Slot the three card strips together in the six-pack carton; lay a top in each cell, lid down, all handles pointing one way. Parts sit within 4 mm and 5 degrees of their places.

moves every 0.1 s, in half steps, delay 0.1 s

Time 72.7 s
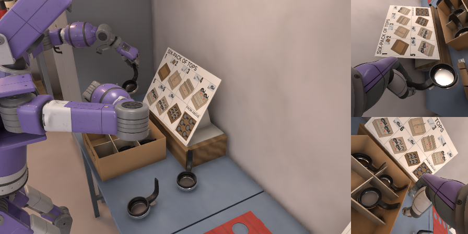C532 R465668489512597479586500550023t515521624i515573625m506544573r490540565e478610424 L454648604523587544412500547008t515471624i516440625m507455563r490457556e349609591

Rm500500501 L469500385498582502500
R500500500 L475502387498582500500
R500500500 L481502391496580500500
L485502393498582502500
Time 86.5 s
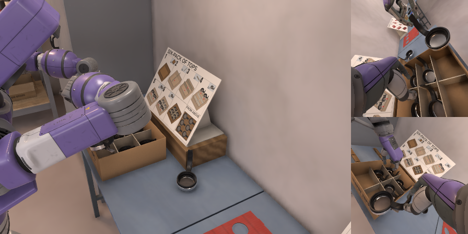C532 R448648471500600499567500574007t515531624i517562625m506545562r490542556e479581396 L445665520515597519423499564023t515480624i515427625m507457574r490460566e347611531

R482502535502536500500
R491498518500520500500
R498498506500506500500
R500500500
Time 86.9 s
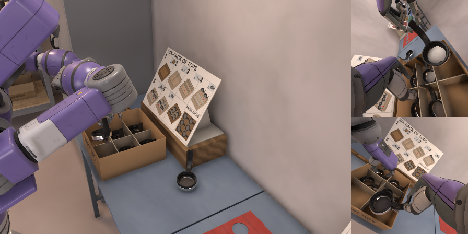C532 R443648480500600500587500550007t515531624i517562625m506545562r490542556e471580413 L445665520515597519423500564023t515480624i515427625m507457574r490460566e347611531

hold
R500504500
R500524500500502500500
R500548498
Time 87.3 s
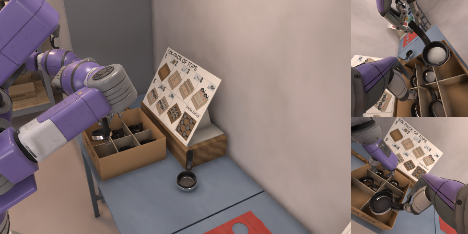C532 R444649480500600500587500550007t515531624i517562625m506545562r490542556e471580413 L445665520516597519423500564023t515480624i515427625m507457574r490460566e347611531

R500572498e509554516
R500584500t503517495r500501500e517588513
R500592500e517606511
R500586498e510602504
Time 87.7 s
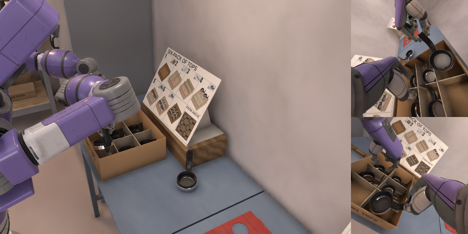C532 R443663480500600500587500549007t515531624i517562625m506545562r490543556e473593416 L445665520516597519423500564023t515480624i515427625m507457574r490460566e347611531

R502574494e504576500
R504560492
R506544492
R506532492
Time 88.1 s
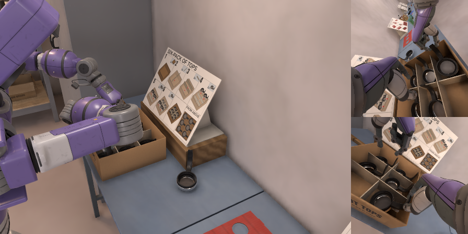C532 R444679479500600500587500549007t516531624i517562625m506545562r490543556e474609416 L445665520516597519423500564023t515480624i515427625m507457574r490460566e347611531

R506526492
R504524492500498500500
R502514494
hold
